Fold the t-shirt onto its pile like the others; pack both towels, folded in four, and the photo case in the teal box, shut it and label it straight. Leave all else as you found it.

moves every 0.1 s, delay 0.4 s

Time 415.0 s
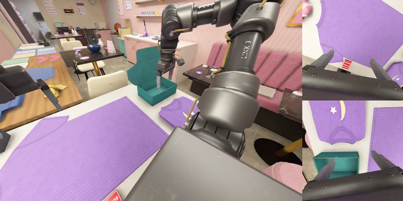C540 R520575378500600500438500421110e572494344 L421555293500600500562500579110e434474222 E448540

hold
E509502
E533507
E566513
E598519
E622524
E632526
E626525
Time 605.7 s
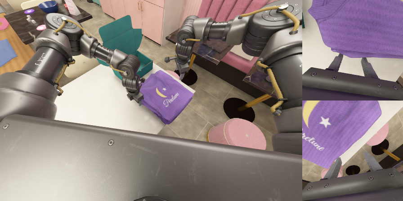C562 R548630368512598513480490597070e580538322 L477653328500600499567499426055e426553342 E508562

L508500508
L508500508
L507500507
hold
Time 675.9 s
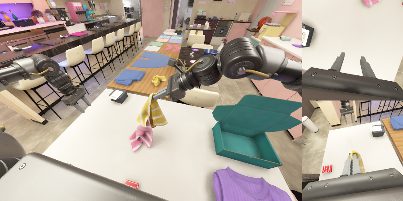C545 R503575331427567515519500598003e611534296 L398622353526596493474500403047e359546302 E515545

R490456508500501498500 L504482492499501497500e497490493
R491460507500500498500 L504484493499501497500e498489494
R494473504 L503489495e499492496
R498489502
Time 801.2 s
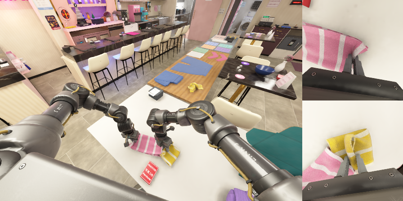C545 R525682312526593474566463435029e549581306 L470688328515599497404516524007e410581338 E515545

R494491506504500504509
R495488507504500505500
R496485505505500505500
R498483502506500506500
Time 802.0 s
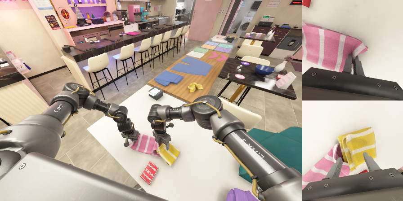C545 R521676316518597481569474432064e554575309 L470688328516599497404516524007e410581338 E515545

hold
L499502500
hold
hold
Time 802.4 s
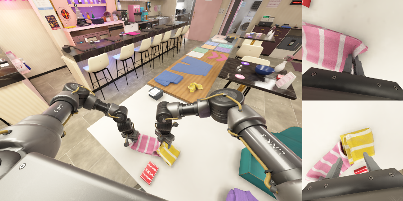C545 R522666315508599493571490430064e568568310 L470688328515599497404516524007e410581338 E515545

R501500500
hold
R501501501
hold
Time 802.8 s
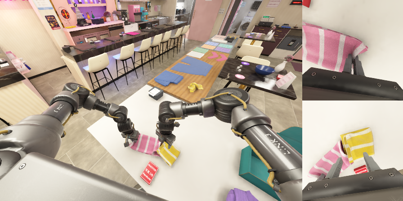C545 R522665315506600494571492430064e570568310 L470688328516599497404516524007e410581337 E515545

hold
hold
R507499495502505501503 L500496500500500502500
R513498491504511503505 L500491500500500503500
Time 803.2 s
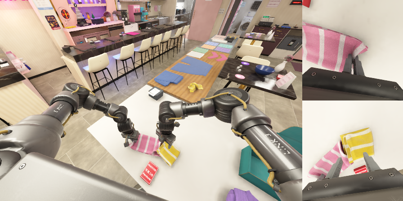C545 R522666315506600494571491430064e570568310 L470688328516599497404516524007e410581338 E515545

R518498488505514504500 L503486499500500503500
R519499487504515504503 L504485498501501503500
R519499486502516502500 L505484499501501503500
R519499485501516501504e522499495 L505484499501500504500
R519499485501517500500e520499495 L507484498501500504500
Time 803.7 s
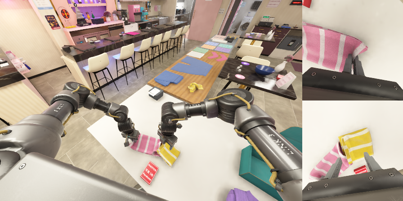C545 R525665313504600496566494425069e576568309 L470686328514599497404514524007e411580338 E515545

R519499485500518500503 L510483497501500504500
R519499484499518500500 L513484497501500504500
R520499484500518500504 L515484497501500504500e527486508
R520499484500518500500 L515486496500500504500
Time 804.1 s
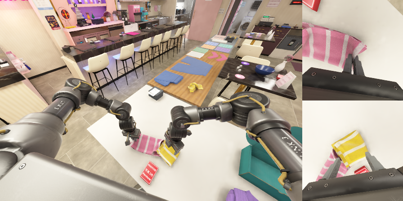C545 R532665308500600500548500412076e586570307 L471680328510599498404510524007e415576340 E515545

R519500484500518500504e518497494 L516487496500500503500
R519500484500518500500e516496494 L516489495500500502500
R519500484500518500503 L518490495501500502500
R519500484499518500500 L519492495501500502500
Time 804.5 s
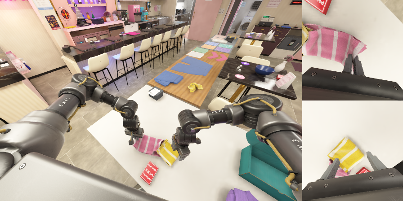C545 R540664302500600500525500403083e595570305 L476674326505600499403505525006e423571343 E515545

R518500485499516500500 L519493495500500502500
R512500491500511500500 L513496496
R505500496
L500500500
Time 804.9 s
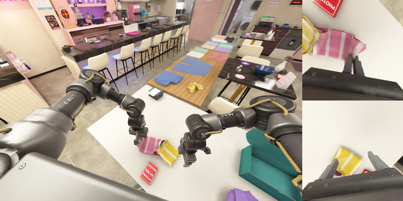C545 R548664295500600501500501400090e602570302 L483669325502600500403502525006e433568345 E515545

hold
hold
hold
hold
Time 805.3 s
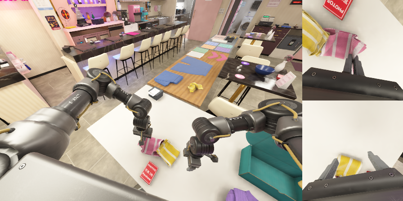C545 R552664291499600500484500401090e607571299 L488667323500600500403500524006e439567345 E515545

hold
L500500500
hold
hold
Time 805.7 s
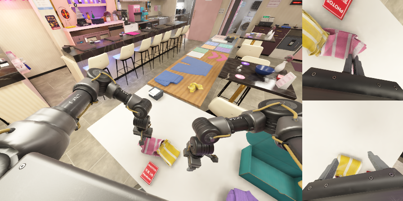C545 R552664291500600500484500401090e607571299 L488667323500600500403500525006e440567345 E515545

hold
L511501497501500503500
L521502495502500506500
L527504494502500508500
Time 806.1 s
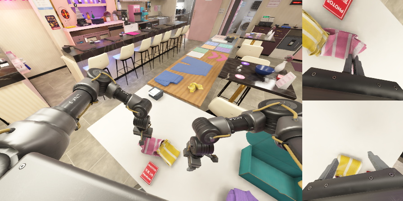C545 R552664291500600500484500401090e607571299 L488667323500600500403500524006e440567345 E515545

L526505495502500509500
L523507495503500510500
L520508496503500510500
L517509496503500510500e550501483
